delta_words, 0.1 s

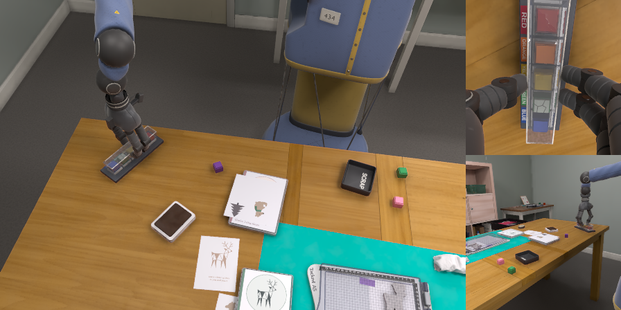R -303 979 812, 0 100 1, 79 1 -62, 34, tips 0 -29 176, 15 28 178, -15 28 178. Camera 1035, 0 78 62, 100 -1 0

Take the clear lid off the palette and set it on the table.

R right 0 close 15t500516495i500487496m500486496
